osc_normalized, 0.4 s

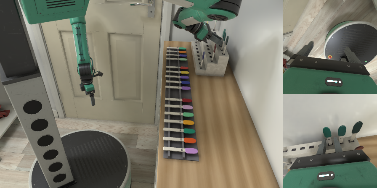R 706 -178 968, 73 -50 -47, -57 -82 0, 27. L 175 253 526, 0 0 -100, -2 -100 0, 110. Camera -77 -839 1412, 39 68 -62, 88 -48 1

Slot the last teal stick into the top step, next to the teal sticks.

[-0.302, 0.207, 0.109, 0.174, 0.251, 0.002, 0.51, 0.000, 0.000, 0.000, 0.000, 0.000, 0.000, -1.00]
